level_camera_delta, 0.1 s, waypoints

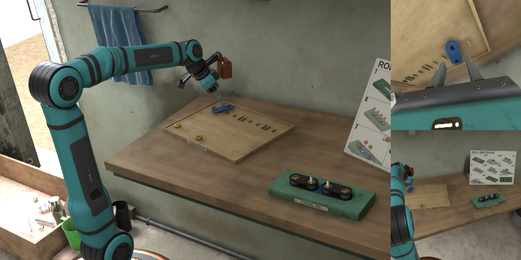R -38 888 1905, 39 91 11, -28 0 96, 46. Camera 1809, -7 46 88, 99 14 0

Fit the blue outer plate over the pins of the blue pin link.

R501515500500500499500
